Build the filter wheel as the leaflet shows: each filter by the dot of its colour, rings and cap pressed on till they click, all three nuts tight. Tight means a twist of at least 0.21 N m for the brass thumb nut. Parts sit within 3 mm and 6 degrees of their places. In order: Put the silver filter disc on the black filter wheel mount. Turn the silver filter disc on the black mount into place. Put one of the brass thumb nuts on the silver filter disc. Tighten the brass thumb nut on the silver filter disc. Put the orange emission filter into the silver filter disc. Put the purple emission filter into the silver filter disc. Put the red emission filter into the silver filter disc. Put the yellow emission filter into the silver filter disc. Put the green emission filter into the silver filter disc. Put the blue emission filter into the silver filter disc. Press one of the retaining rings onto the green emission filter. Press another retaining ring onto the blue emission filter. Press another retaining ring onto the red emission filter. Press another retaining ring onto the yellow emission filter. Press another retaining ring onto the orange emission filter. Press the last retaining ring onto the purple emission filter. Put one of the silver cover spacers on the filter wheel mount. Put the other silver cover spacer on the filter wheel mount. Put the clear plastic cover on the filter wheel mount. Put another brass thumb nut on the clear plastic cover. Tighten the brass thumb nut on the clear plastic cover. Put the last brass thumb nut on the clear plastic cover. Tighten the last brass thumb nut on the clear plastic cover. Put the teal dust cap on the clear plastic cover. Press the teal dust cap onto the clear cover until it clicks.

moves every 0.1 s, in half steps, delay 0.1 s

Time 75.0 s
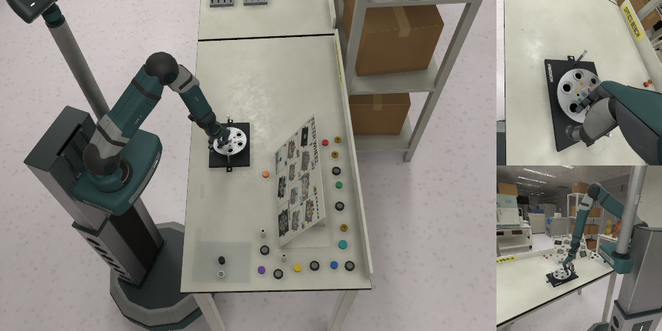C558 R446901518471593476572538558019t515523624i515570625m507543574e422757494

R542498486500508500500
R545500494500508500500i499500501
R544500501500506500500
R537500505500504500500
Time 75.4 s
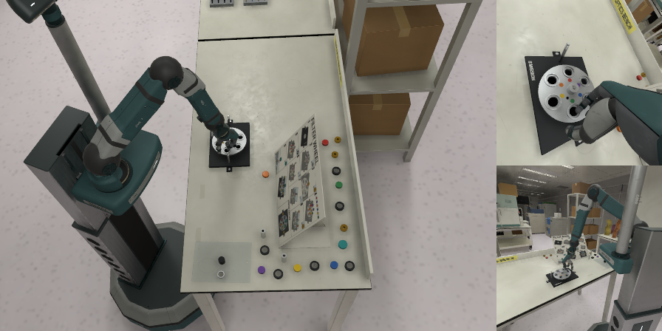C558 R455901516469593478575538554018t515523624i515569625m507543574e426758491

R526500506i500502500
R517500507
R512500505
R509500504i500502500
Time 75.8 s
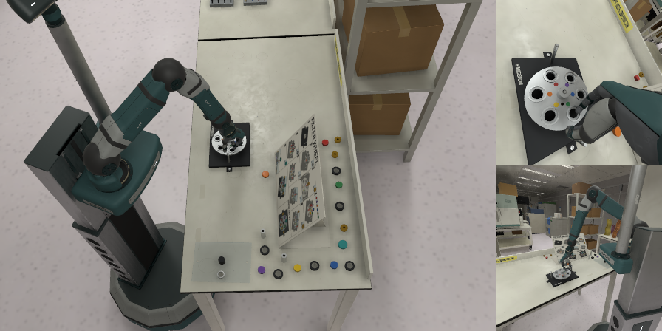C558 R460901517469593478576538553018t515523624i515569626m507543574e428760490

R506500503
R506500503
R504502503
R500510500
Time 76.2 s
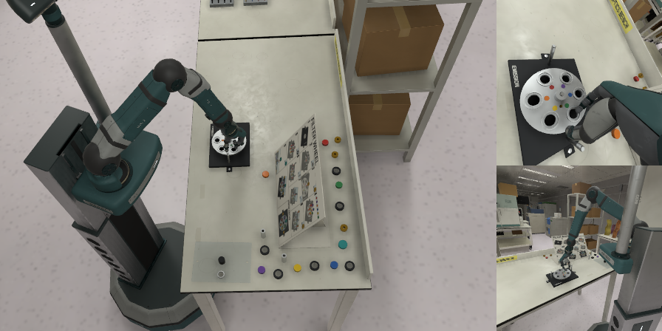C558 R462901518469593478576538553019t515523624i515570625m507543574e428760490

R499518498
R501518502i499503500
R505514504
Ri499508501
